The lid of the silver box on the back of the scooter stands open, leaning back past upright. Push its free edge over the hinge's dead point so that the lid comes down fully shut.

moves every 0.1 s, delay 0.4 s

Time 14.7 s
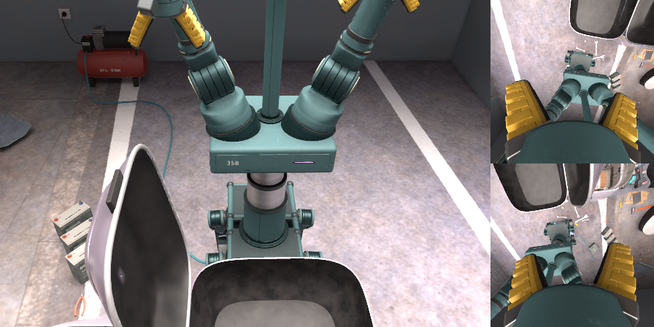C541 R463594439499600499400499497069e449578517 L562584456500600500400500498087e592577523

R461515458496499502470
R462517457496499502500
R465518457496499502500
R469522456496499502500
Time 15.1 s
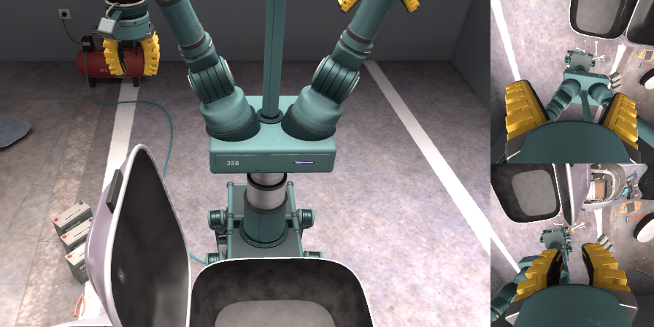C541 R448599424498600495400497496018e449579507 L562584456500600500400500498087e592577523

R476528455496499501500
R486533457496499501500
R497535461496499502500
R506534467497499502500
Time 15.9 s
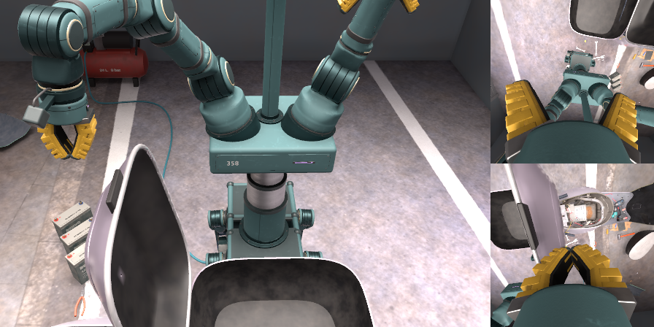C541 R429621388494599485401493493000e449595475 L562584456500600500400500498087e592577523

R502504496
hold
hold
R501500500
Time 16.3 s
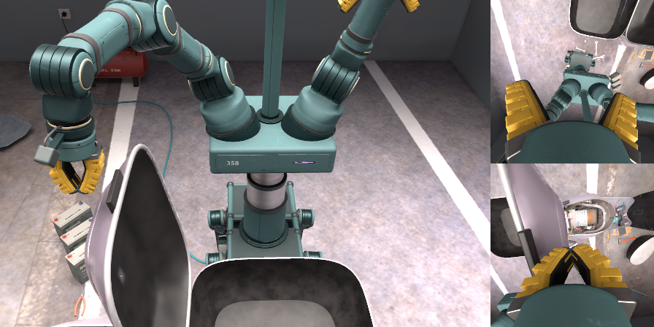C541 R431629381494598484401492493000e450598471 L562584456500600500400500498087e592577523

R508500500
R517499501
R525497501
R529496501
R536494501
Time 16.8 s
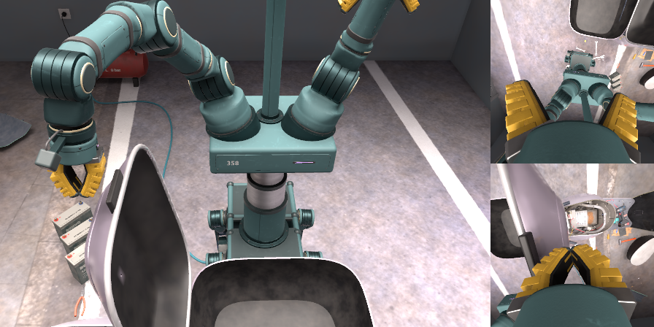C541 R432629381494598483401492493000e450599470 L562584456500600500400500498087e592577523

R543494501
R549494501
R553495501
R554498501
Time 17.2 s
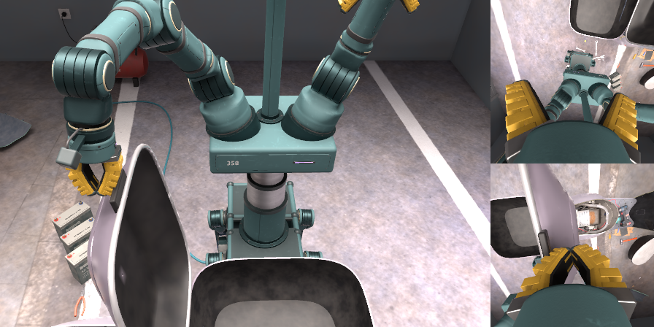C541 R440628381494598483401492493000e453596472 L562584456500600500400500498087e592577523

R554500501
R554502502
R554505502500500500500
R553508502
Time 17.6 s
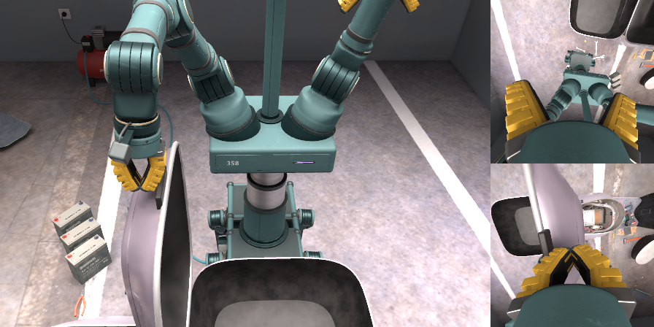C541 R462626382493598483401492493000e462593473 L562584456500600500400500498087e592577523

R553509501
R551512501
R550514501
R543515501
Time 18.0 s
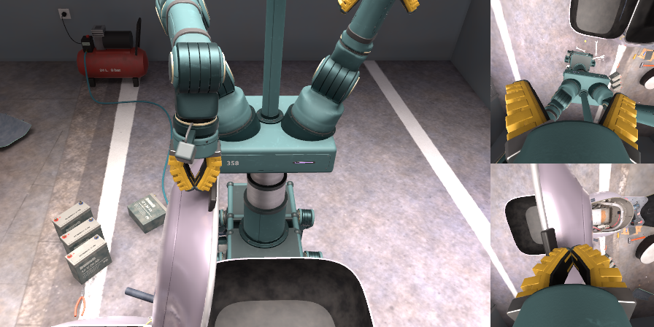C541 R485627382493598483401492493000e471593472 L562584456500600500400500498087e592577523

R536513501
R520508501
hold
R499500500
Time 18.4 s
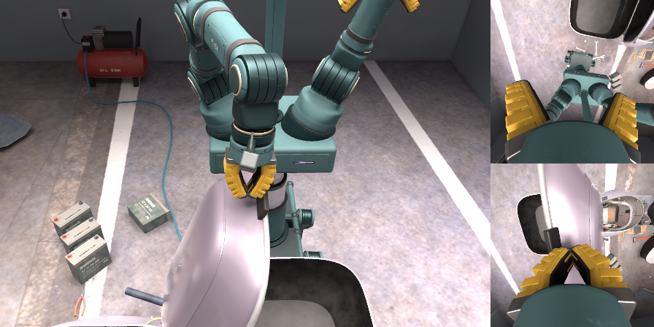C541 R506632383493598483401492493000e481595469 L562584456500600500400500498087e592577523

hold
hold
R500491504500500500540
R499480509500500500540
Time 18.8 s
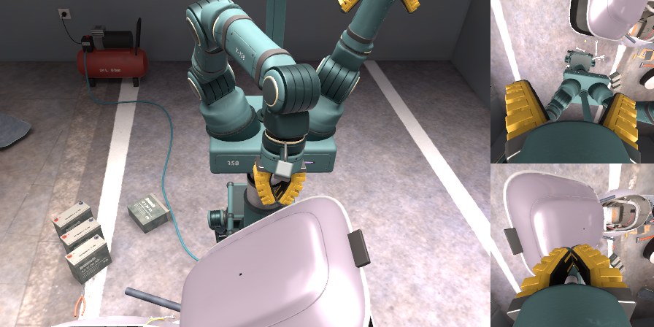C541 R513635383493598483401492493000e483595469 L562584456500600500400500498087e592577523

R499468514500500500540
R499463517500500500540
R500458518500500500540
R499460518500500500540
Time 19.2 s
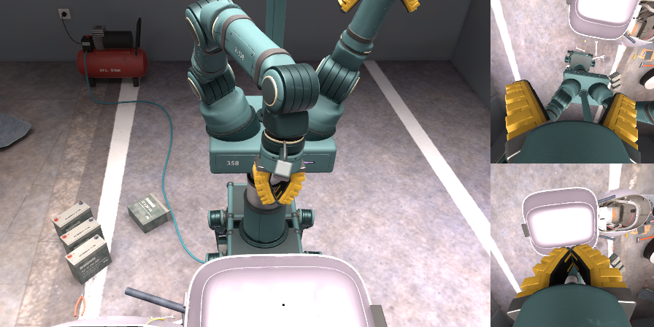C541 R513633384493598483401492493000e483594470 L562584455500600500400500498087e592577523

R499468515500500500540
R499477511500500500530
R500488505
hold
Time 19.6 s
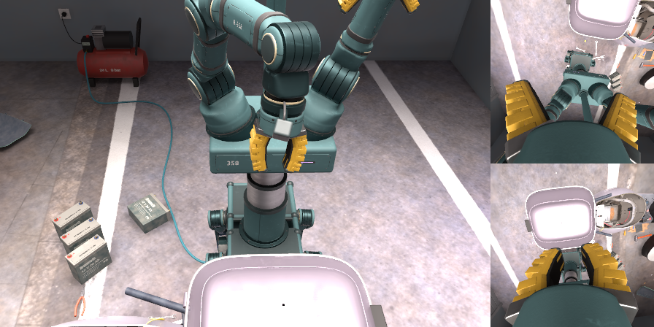C541 R513620390494598483401492493040e483591473 L562584456500600500400500498087e592577523

hold
hold
hold
hold
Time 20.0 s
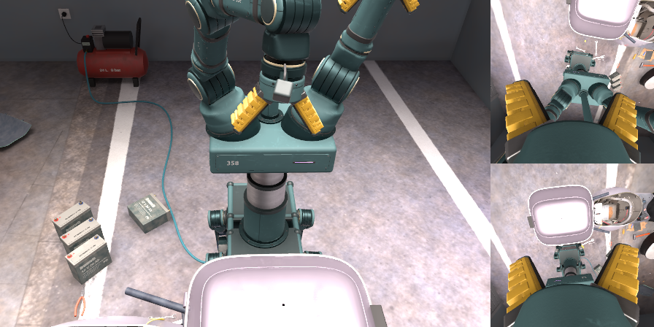C541 R512609395494598483401492493087e483590476 L562584456500600500400500498087e592577523

hold
hold
hold
hold
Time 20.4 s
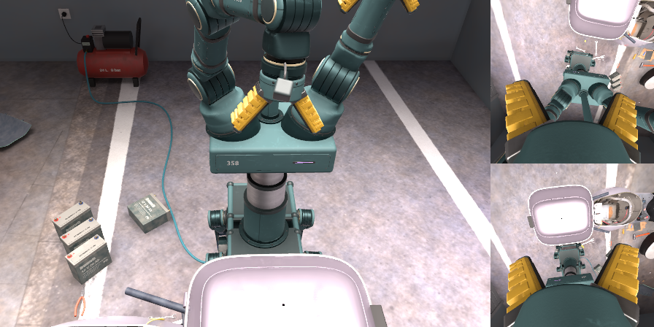C541 R512609395494598483401492493087e483590476 L562584456500600500400500498087e592577523

hold
hold
hold
hold
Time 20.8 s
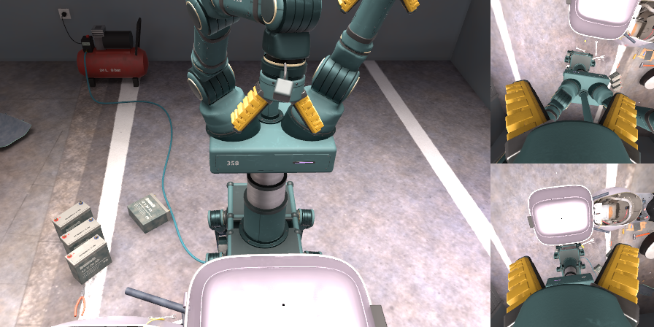C541 R512609395494598483401492493087e483590476 L562584456500600500400500498087e592577523

done
